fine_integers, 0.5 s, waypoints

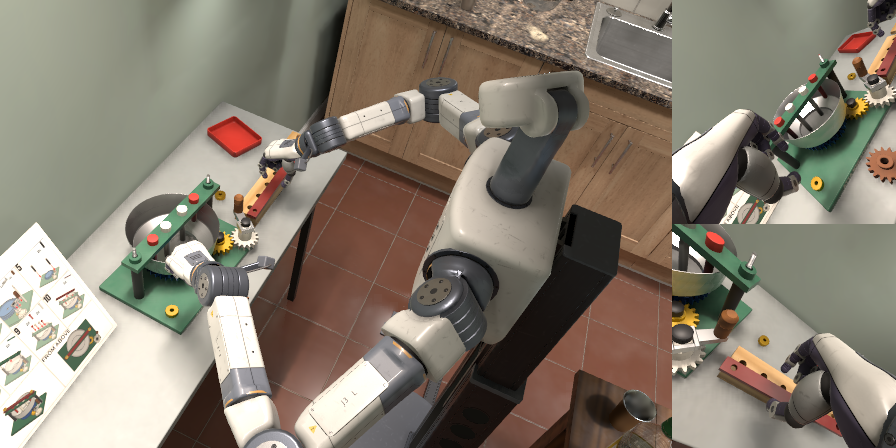R 554 -221 128, 3 -1 -100, 100 -1 3, 25, tips 15 19 124, 15 74 125, 6 44 74, -10 40 67, -21 39 60. L 547 185 199, 22 -14 -97, -80 54 -26, 18, tips 16 -23 123, 16 -69 124, 6 -43 73, -10 -40 66, -21 -39 59. Base. Camera 154 828 1227, 14 -66 -74, -91 -38 17
55445,-22059,12753,22181,21850,305,2456,1522,1940,12427,1529,7411,12499,609,4382,7446,-999,4045,6656,-2119,3904,6002,54656,18550,19862,-14130,26433,-3504,1849,1591,-2291,12340,1607,-6947,12449,593,-4334,7346,-979,-4021,6566,-2130,-3939,5906,0,0,0

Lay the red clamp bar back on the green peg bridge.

57523,-29777,7757,21969,21945,430,2651,1527,1809,12445,1488,7551,12507,602,4428,7416,-1003,4052,6672,-2105,3899,5967,54682,18566,19858,-14133,26437,-3490,2699,1474,-1755,12396,1487,-7602,12512,594,-4292,7444,-988,-4020,6584,-2136,-3845,6012,-1,45,0
